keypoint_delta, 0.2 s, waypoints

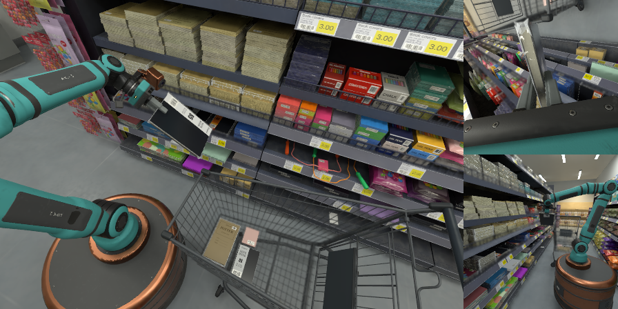R -252 546 674, 73 67 -14, -64 74 20, 14. Base. Camera 1497, 3 76 64, 100 -4 0

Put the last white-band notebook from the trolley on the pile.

R370574565512476579534459564
